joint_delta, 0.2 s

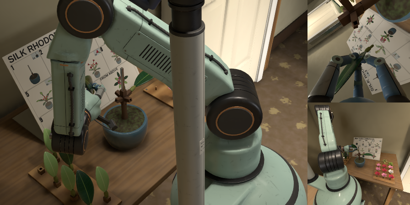R joints -41 41 129 -85 82 56, 405 45 202, 58 -79 -20, 64 60 -48, 0, tips 0 -8 146, 0 7 141, -8 2 146. Torso joints 309. Base. Camera -371 667 1016, 49 -56 -66, -75 -66 0

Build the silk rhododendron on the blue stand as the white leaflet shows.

R459514513522516314523t501526481i483483483m527489480 B500500500
